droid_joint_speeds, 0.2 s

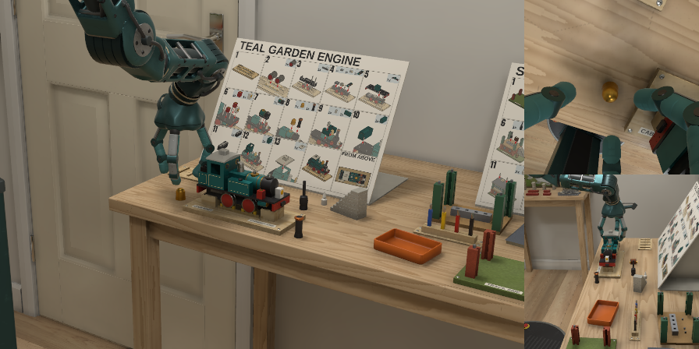R joints -14 24 55 40 -75 91, 483 174 859, 0 -1 -100, 7 -100 1, 58, tips 0 -45 153, 28 16 153, -31 18 153. Torso joints 837. Base. Camera -600 -1058 1433, 69 64 -33, 69 -73 2

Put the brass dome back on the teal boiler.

[0.00, 0.07, -0.31, 0.07, 0.18, -0.14, 0.71, 0.000, 0.036, -0.005, -0.002, -0.003, -0.005, 0.006, -0.003, -0.005, 0.000, 0.000, 0.000, 0.00]
